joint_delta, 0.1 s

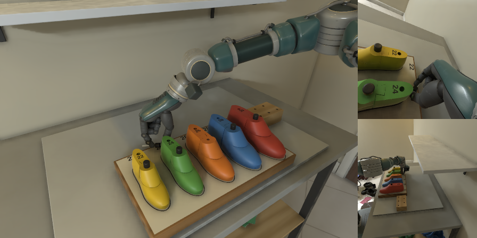R joints 109 43 -115 103 104 -38 6, 542 -35 865, -8 7 -99, 63 77 0, 5, tips 15 32 124, 16 60 125, 7 44 72, -10 41 64, -22 40 58. Torso joints 559. Base. Camera 167 221 1226, 63 -56 -54, -67 -74 -1

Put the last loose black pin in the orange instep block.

R485496520474532483446496t500503499i500497499m500500498r500500498l500500499 B500500500
